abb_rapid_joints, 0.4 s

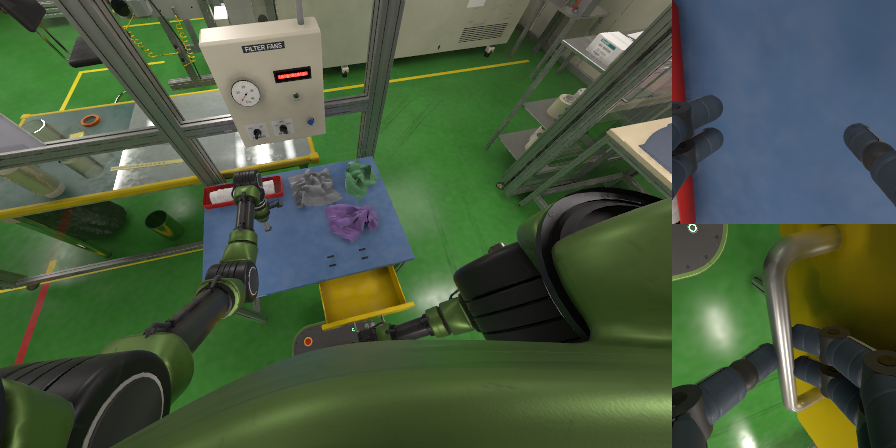R joints -93 -32 90 13 -67 94, 121 -167 713, 48 -21 -86, 87 0 49, 5, tips 0 -11 144, 12 11 147, -12 12 147. L joints -7 27 63 4 -112 9, 624 152 897, 30 1 -95, -95 -2 -30, 77, tips 0 48 146, 12 -46 146, -12 -47 147. Torso joints 747. Base. Camera 97 -15 1734, 45 -11 -88, -23 -97 0
T_ROB_R: MoveAbsJ [-93.4,-32.5,90.3,12.8,-67.0,94.1], vmax, fine, tool0;
T_ROB_R: g_MoveTo 5.1;
T_ROB_R: Set_thumb [0.0,-10.5,144.3];
T_ROB_R: Set_index [11.5,11.4,146.7];
T_ROB_R: Set_middle [-11.5,11.9,147.1];
T_ROB_L: MoveAbsJ [-7.2,26.9,62.9,3.6,-111.8,9.2], vmax, fine, tool0;
T_ROB_L: g_MoveTo 76.9;
T_ROB_L: Set_thumb [0.0,47.6,145.6];
T_ROB_L: Set_index [11.5,-46.1,146.4];
T_ROB_L: Set_middle [-11.5,-46.8,146.9];
Set_torso [747.1];
Set_base [0.0,0.0,0.0];

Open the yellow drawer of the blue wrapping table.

T_ROB_R: MoveAbsJ [-97.5,-32.3,90.3,15.6,-66.3,97.1], vmax, fine, tool0;
T_ROB_R: g_MoveTo 0.0;
T_ROB_R: Set_thumb [0.0,17.0,127.9];
T_ROB_R: Set_index [11.5,-12.3,134.7];
T_ROB_R: Set_middle [-11.5,-14.9,133.8];
T_ROB_L: MoveAbsJ [-7.2,26.8,63.1,3.6,-112.0,9.3], vmax, fine, tool0;
T_ROB_L: g_MoveTo 76.7;
T_ROB_L: Set_thumb [0.0,47.4,145.6];
T_ROB_L: Set_index [11.5,-46.6,146.6];
T_ROB_L: Set_middle [-11.5,-46.4,146.9];
Set_base [-0.1,-0.1,0.0];
